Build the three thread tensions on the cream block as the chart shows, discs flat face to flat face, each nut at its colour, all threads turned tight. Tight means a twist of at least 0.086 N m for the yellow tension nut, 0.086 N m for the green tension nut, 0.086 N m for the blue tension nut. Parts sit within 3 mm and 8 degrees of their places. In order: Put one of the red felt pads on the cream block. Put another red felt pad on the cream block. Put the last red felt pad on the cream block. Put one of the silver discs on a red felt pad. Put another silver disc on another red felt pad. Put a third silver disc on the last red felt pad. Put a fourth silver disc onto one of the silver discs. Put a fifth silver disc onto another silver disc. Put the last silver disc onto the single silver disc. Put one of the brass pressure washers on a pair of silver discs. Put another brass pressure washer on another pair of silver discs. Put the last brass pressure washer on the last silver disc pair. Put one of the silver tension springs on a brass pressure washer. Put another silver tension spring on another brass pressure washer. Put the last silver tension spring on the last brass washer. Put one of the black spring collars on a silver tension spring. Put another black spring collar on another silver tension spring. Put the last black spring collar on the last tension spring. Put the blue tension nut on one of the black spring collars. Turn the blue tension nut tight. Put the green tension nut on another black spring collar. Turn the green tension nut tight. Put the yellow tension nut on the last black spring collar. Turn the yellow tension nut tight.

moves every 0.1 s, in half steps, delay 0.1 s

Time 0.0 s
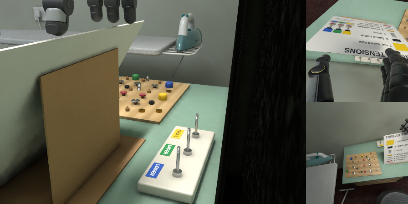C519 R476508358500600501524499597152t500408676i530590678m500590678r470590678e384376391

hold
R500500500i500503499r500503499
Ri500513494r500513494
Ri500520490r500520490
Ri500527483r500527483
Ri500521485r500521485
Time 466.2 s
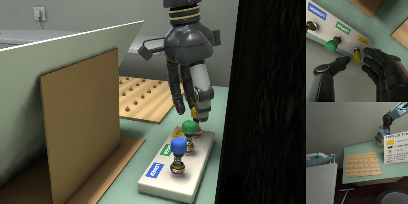C519 R523557397520598504476501597036t500469676i530527678m500528678r470527678e425412375

R503500499502444501500
R501500498502472501500i500501501
hold
R499500502
hold
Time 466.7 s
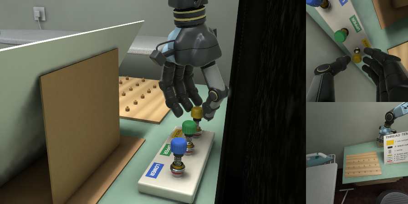C519 R523557397516598512439500579034t500470676i530528678m500527678r470528678e422420362

hold
Rt500502500i500498500m500498500r500498500
R498500499500502500500t500505500i500494500m500495500r500495500
R498500499500504500500t500505500m500495500r500495500
Rt500505500i500494500m500495500r500495500
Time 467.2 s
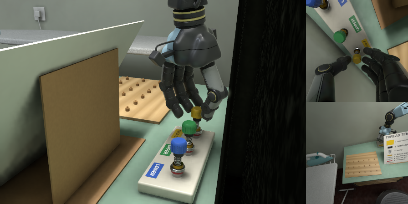C519 R523557396516598512440500580028t500473676i530524679m500524678r470525678e422420362

R500500500500504500500t500505500i500495500m500495500r500495500
R500500500500508500500t500502499i500499499m500499499r500500499
R499500502500526500500t500504498i500499499m500498499r500499499
R501500503500546500500t500505498i500499499m500497498
R500500504498564499500
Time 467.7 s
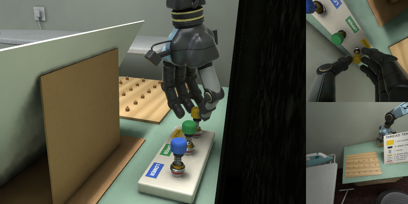C519 R523557396518598510453500588023t500476676i530520678m500523678r470521677e423418365

R500500504498574499500i500498500m500495499r500498500
R500498504498580499500
R500498504500582500500r500499500
R502498505498582499500t500505499
R503498503498584499500
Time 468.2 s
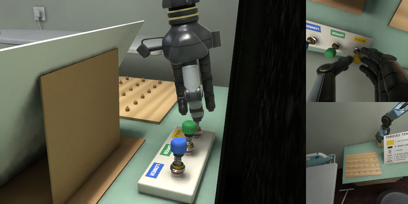C519 R523557397520598497520499598023t500476675i530518678m500523678r470519677e428407386

R503498503498586499500
R504498502498582499500
R505498502498574499500
R504498502497554501500
R503498499499526502500i500499500m500494499r500499500
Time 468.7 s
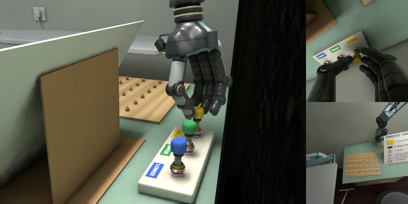C519 R523557397513598484580500560023t500476676i530518678m500522678r470519677e434405409

R503500499
Rt500506498
R500500500498500499500m500494498
hold
hold
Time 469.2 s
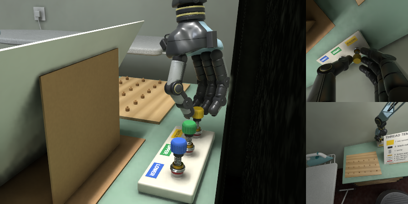C519 R523557397511598483584500555022t500476676i530517677m500522679r470518677e436405412

R503500499
Rt500503499m500497499
R500498500500498500500t500500501m500500501
R500498500500484500500t500499500i500501500m500501500r500501500
R499500497500462500500m500501500
R499502497500442500500t500499499i500502500r500502500
R497500497502424501500i500502500m500502500r500502500
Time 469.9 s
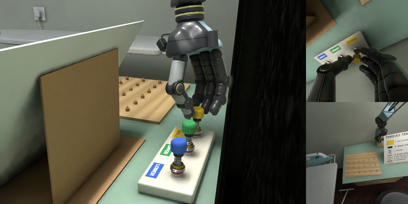C519 R524557397514598484576500565025t500474676i530517678m500523679r470519677e434405409

R497500497502416501500t500495500i500506500m500505500r500506500
R498500495502416501500t500494499i500508500r500507500
R499500497500418500500t500496500m500503500r500506501
R499500497500418500500t500499500i500504501m500500499e472530396
R498502495502420501500
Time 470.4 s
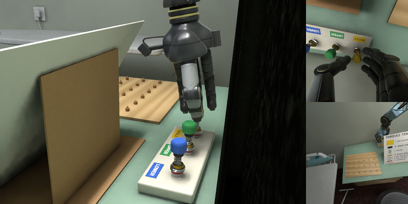C519 R523557397520598496513501599035t500470676i530525678m500528679r470526677e428407389

R499502493502420501500i500501500
R499500497502424501500
R501500498502432501500
R502500496502458501500
R501502498503484499500
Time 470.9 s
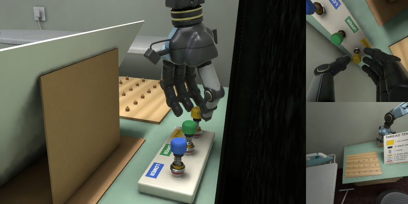C519 R523557397517598510445501584034t500470676i530527678m500527678r470527678e423418365

hold
R499502502500500500500
Rt500501500i500499500m500499500r500498500
R499500502500502500500t500505500i500496500m500495500r500495500
R499498502r500495500
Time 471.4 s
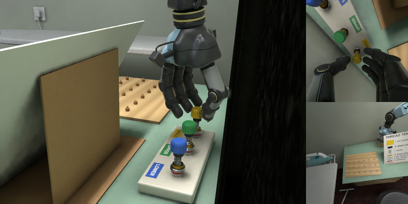C519 R523557397516598512439500579034t500470676i530527678m500527678r470527678e422420362

R499498502500504500500t500505500i500496500m500495500r500495500
R501500503t500505500i500496500m500495500r500495500
R499500502500504500500t500499500i500496500
R499500502500506500500t500502499i500501500m500499500r500500499
R499500502500522500500t500505498i500500499m500499499r500499499
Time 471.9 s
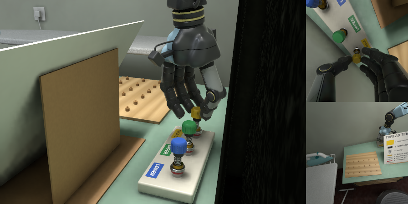C519 R523557397517598512442500581024t500474676i530521678m500521678r470519678e422419363

R499500502500544500500t500507498m500498499
R499500502500564500500i500499500
R498500504500574500500m500497499r500499500
R500498504500580500500i500499500m500496499
R500498504498582499500
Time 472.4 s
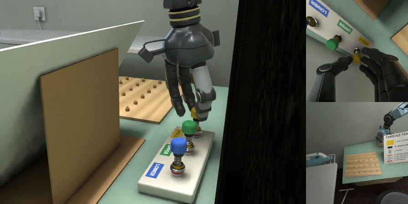C519 R523557397520598504481500598023t500476675i530521677m500522678r470518677e425411376

R500498504498582499500r500499500
R502498505498584499500
R503498503499586502500
R503498503497584501500
R504498502498576499500
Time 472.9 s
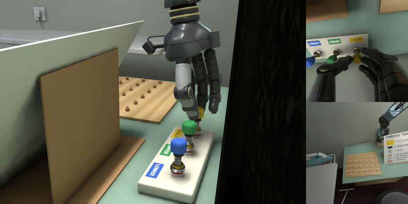C519 R523557397517598489554499584023t500476675i530520677m500522678r470517677e432405400

R504498502498558499500i500499500m500495499
R502498501500530500500
hold
hold
hold
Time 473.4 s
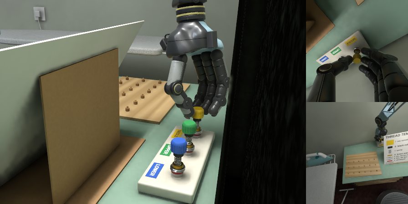C519 R523557397511598483584500555023t500476675i530519677m500522679r470517677e435405411

Rm500495498
Rt500504499m500496499
Rt500502500m500498500
R500500500499494502500t500499500m500501500
R500500500499476502500i500501500r500501500
R498500499500454500500i500502500m500501500r500502500
R497500497500434500500t500499499m500502500
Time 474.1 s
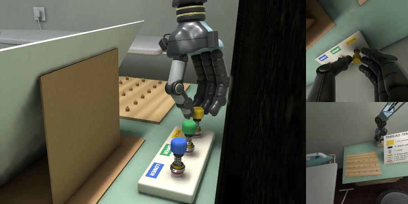C519 R524557397512598484579501561025t500474676i530519677m500523679r470517677e435405410

R497500497500420500500t500498500i500503500m500503500r500503500
R499500497500416500500t500496500i500504500m500504500r500504500
R497500497502416501500
R497500497502418501500t500498500i500503500m500503500r500506500e469526392
R498502495503420499500i500503501m500501500
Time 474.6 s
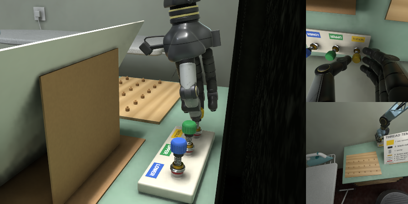C519 R523557397520598495521501598032t500471676i530524677m500527679r470522677e429406392

R500502496503420499500r500504501
R499500497502422501500
R499500497502426501500i500501500
R501500498502440501500
R501502498502468501500i500501500
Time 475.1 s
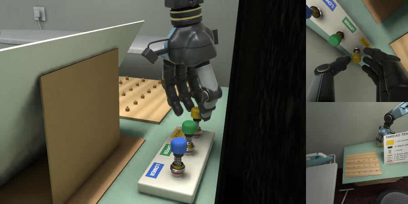C519 R523557397518598509451501587034t500470676i530527678m500528679r470527678e423417367

hold
hold
hold
R500500500500502500500t500503500i500497500m500496499r500497500
Rt500505500i500495500m500494499r500495500
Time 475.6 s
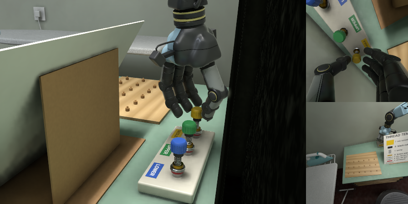C519 R523557397516598513439500580034t500470676i530527678m500528679r470527678e422420362

R500500500500504500500m500494500r500495500
Rt500505500i500495500m500495500r500495500
R499500502500504500500t500501500i500499500m500499500r500499500
R499500502500508500500t500502499m500499499r500499499
R499500502500526500500t500505498i500499499m500498499r500498499
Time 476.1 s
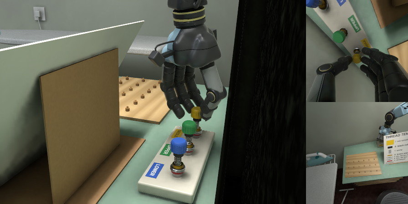C519 R523557397516598512442500581024t500475676i530521678m500522678r470521678e422420363

R499500502500546500500
R498498504498564499500t500506498i500498499m500497499
R498498504498574499500t500505499
R500498504498580499500i500499500
R500498504500582500500
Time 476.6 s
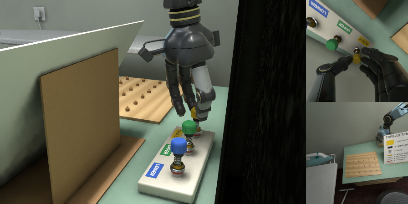C519 R523557397520598504483500598023t500476675i530520677m500522678r470520677e425411377

R500498504500582500500m500496499r500499500
R501498503498584499500
R503498503498586499500i500499500
R503498503498582499500m500495499
R503498503497576501500
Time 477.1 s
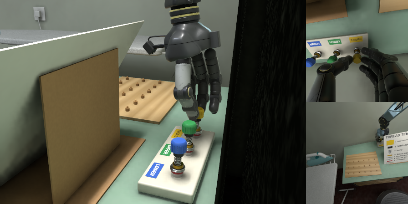C519 R523557397517598489556499583023t500476676i530520677m500523678r470519677e432405401

R503498503497556501500t500505499r500499500
hold
R500498500500506500500
Ri500499500
Rm500494498
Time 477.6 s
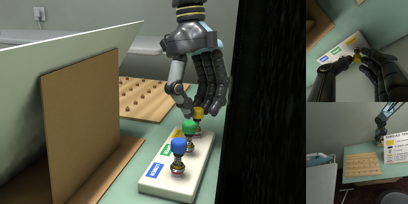C519 R523557397511598483584500555023t500476676i530519677m500522678r470518677e435406412

R500500500t500503499m500497499
R500500500500498500500t500501500i500501500m500501500
R500500500500484500500t500499500r500501500
R498500499500462500500i500502500m500501500
R497500497500442500500t500499500i500502500m500501500r500502500
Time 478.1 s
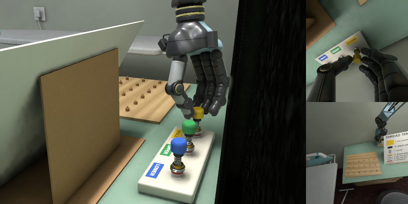C519 R523557397512598484579500561025t500475676i530519677m500523678r470518677e435405411

R497500497500424500500t500499500i500502500m500502500r500502500
R499500497500416500500t500495500i500505500m500505500r500506500
R499500497502416501500i500506501m500503500r500507501
R499500497502418501500e470522395
R500500496502420501500i500503501r500504501
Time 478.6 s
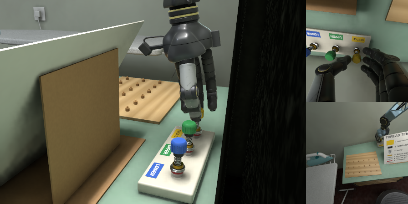C519 R523557397520598495520501598033t500471676i530525678m500527679r470525678e430406393

R500502496502420501500t500500499i500502500r500502500
R499502497502420501500
R499500497502424501500i500501500
R502500496503432499500
R501500498503456499500
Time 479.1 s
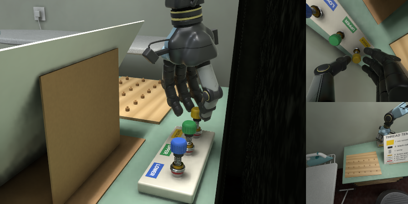C519 R523557397518598508456501590033t500470676i530527678m500527679r470527678e424416369

hold
hold
hold
hold
hold
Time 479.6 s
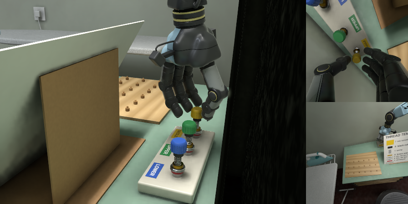C519 R523557397517598513439500580033t500470675i530527678m500527679r470527678e422420362

R499500497t500502500i500497500m500496499r500497500
R500502496500502500500t500504500i500495500m500494499r500495500
R499502497500504500500m500494500r500495500
R500500500500504500500t500504500i500495500m500495500r500495500
R500498500500504500500t500504500i500495500m500501500r500495500
R500500500500508500500t500504501
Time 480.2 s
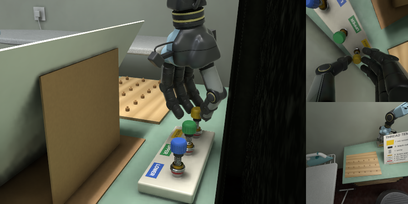C519 R523557396517598512441500581025t500474675i530522678m500523678r470522678e422420362

R501500503500526500500t500500501i500501500m500497499r500500499
R500498504500546500500t500502499i500500499m500494499r500500499
R498498504498564499500t500504498i500499499r500499499
R499500502498574499500m500496499
R501498503500578500500t500506498i500498500m500495499r500498500
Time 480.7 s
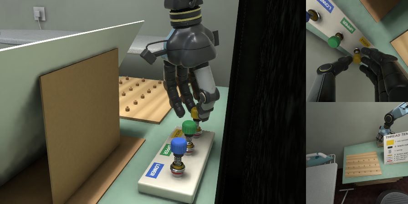C519 R523557397520598507469500595023t500476676i530519677m500522678r470519677e424413372

R500498504500580500500t500505498
R500498504498584499500
R502498505497584501500
R503498503497586501500
R502498501497582501500
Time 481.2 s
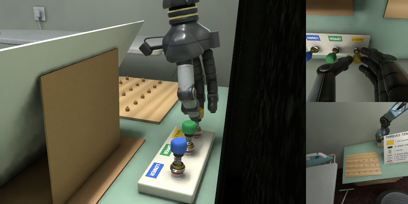C519 R523557397519598492542499591023t500476675i530518677m500522678r470517677e431405397

R501498503498574499500e523504565
R502498501498554499500
R500500500500526500500
R500500500
Rm500494498
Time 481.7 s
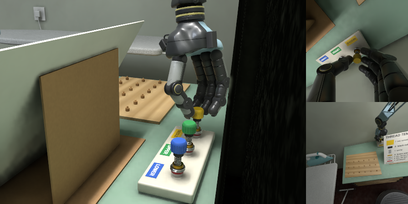C519 R523557397512598483584500555023t500476675i530517677m500523679r470517677e435405411

R500500500497500501500
Rt500504499
hold
Rt500502499m500497499
R500498500500498500500t500501500m500500501
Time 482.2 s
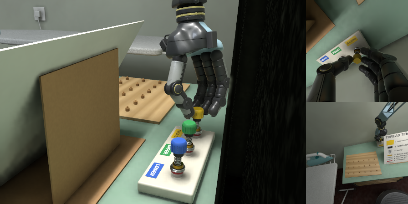C519 R523557397511598482584500555023t500476675i530517677m500523678r470517677e436406411

R500498500500484500500t500499500i500501500m500501500r500501500
R501500498502462501500
R499500497502442501500t500499499i500502500m500501499r500502500
R497500497500426500500t500499500i500502500m500502500r500502500
R497500497500416500500t500495500i500506500m500505500r500506500
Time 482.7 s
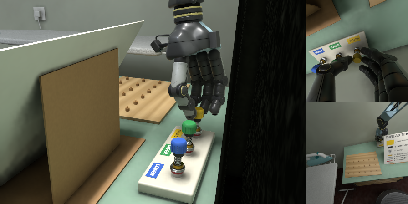C519 R523557397516598487562501578026t500475675i530519677m500524678r470518677e434405405

R497500497502416501500i500507501m500504500r500508501
R498502495502418501500i500506501m500502500
R499500497502418501500i500504501
R499500497502420501500r500502500
R500500496503420499500
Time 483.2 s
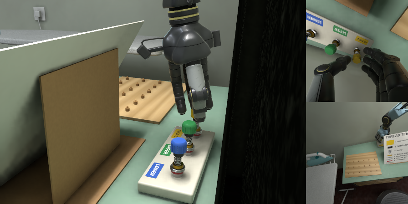C519 R523557397520598501490501600034t500470676i530526678m500528679r470526678e427409383

R500502496503424499500i500501500
R502502496502432501500e482556418
R501500498502456501500
hold
R500500500
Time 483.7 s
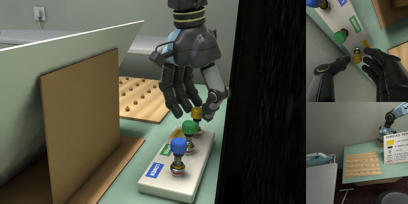C519 R523557396516598513439500579035t500470676i530527678m500528679r470527678e422420362

hold
hold
hold
R499500502t500502500i500496499m500496499r500497500
R499500502500502500500t500506500i500494499m500494499r500496500
R499500502498504499500i500495500m500494500r500496500
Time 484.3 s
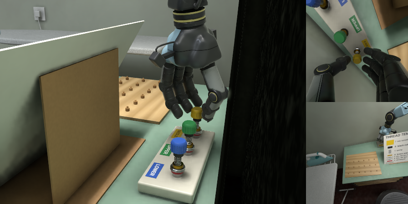C519 R523557396516598513440500580034t500470676i530527678m500527678r470527678e422421361

R500500500498504499500i500496500m500495500r500496500
R502500501500504500500t500504500i500496500m500495500r500496500
R500500500500506500500t500500501i500501500m500499500r500501500
R500500500500524500500t500502499i500500499m500498499r500500499
R501500503500548500500t500505498i500499499m500496498r500499499
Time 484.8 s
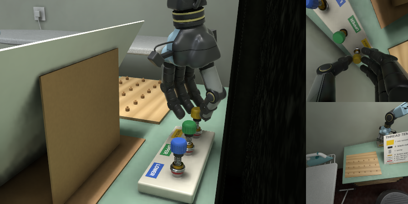C519 R523557396517598512443500582024t500475676i530520678m500523679r470521678e422420363

R501500503500566500500
R500498504500574500500i500498500m500495499
R500498504498578499500r500499500
R500498504498582499500
R500498504498584499500
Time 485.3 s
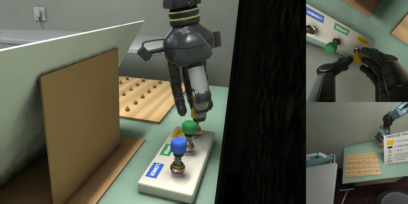C519 R523558397520598501497500600023t500476675i530519677m500523678r470520677e427410381

R500498504498584499500
R500498504498584499500
R500500504500582500500
R503500503499576502500
R502500501499556502500
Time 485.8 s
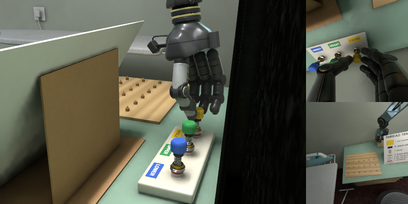C519 R523557397516598487567499574023t500476675i530519677m500523678r470520677e433405405

R501500503497526501500
hold
Rt500504499
Rt500503499
Rt500502499m500498499
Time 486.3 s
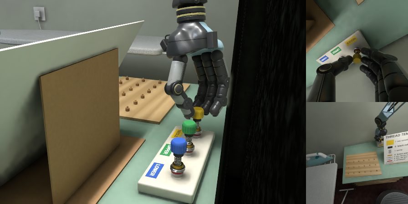C519 R524557397511598482584500555023t500476675i530519677m500522678r470520677e436406411

R500500500500498500500t500501500m500501500
R498500499500484500500t500499500i500501500r500501500
R498500499500464500500m500501500
R499500497500442500500t500499500i500502500m500501500r500502500
R497500497502424501500t500499500i500502500m500502500r500502500
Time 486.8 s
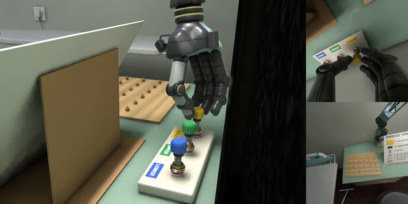C519 R524557397514598484572501569026t500474676i530519677m500524678r470521677e435405409

R497498497502416501500t500496500i500504500m500504500r500504500
R498500495502416501500
R499500497502418501500t500498500i500504501m500503500r500503501
R500502496502418501500t500499500i500504501m500501500r500503501
R500500496503420499500e471540393
